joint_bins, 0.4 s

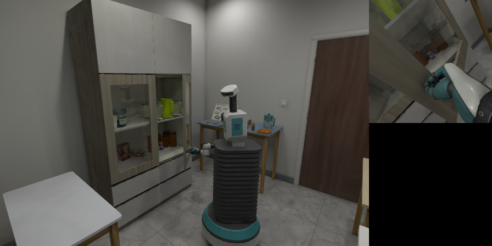R joints -21 18 114 118 43 -15, 421 -341 767, 98 4 -20, 4 -100 0, 0, tips 15 41 124, 23 50 125, 6 50 125, -10 41 60, -21 40 55. Torso joints 299. Base. Camera 434 1662 1558, 1 -97 -23, -100 0 -1

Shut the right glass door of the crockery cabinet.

165 131 102 158 129 99 0 128 128 128 128 128 128 128 128 128 128 128 128 128 128 128 128 128 128 128
